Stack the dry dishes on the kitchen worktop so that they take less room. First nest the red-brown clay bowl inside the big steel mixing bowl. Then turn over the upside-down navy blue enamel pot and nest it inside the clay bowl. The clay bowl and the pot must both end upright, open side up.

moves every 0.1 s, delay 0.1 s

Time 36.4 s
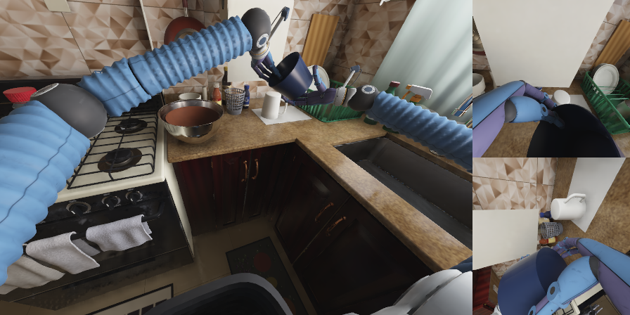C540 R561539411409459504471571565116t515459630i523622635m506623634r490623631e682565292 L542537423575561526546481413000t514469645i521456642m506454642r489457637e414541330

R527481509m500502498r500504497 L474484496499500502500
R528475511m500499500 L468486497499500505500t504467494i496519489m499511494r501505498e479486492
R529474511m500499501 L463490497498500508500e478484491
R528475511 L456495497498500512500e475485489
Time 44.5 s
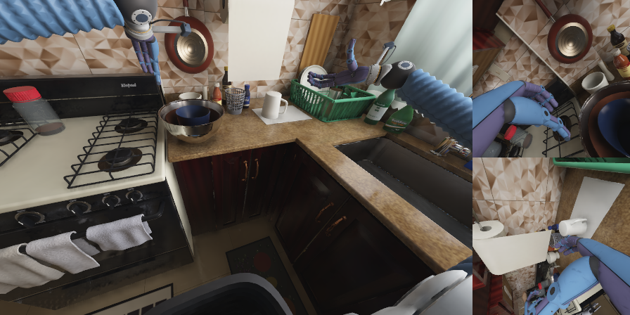C540 R585522419409459504471571565116t515455627i523629630m506629630r489630626e683565292 L437535391487595528547531417049t515490644i523426642m506426642r489426638e354514289

hold
hold
hold
hold
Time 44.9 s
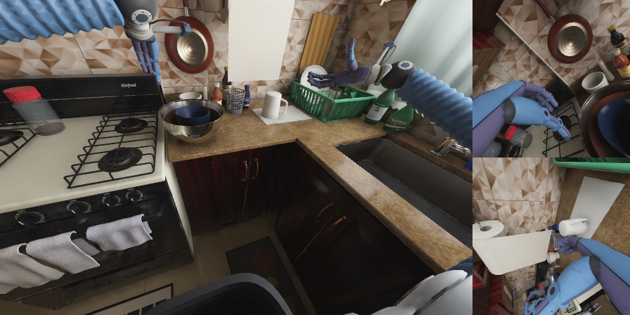C540 R585522419409459504471571565116t515455627i523629630m506629630r489630626e683565292 L437535391487595528547531417049t515490644i523426642m506426642r489426638e354514289

hold
hold
hold
hold
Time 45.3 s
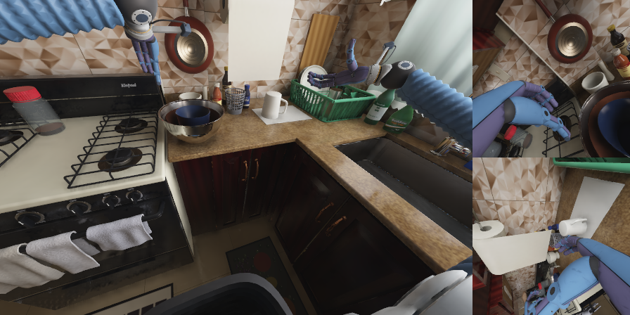C540 R585522419409459504471571565116t515455627i523629630m506629630r489630626e683565292 L437535391487595528547531417049t515490644i523426642m506426642r489426638e354514289

done
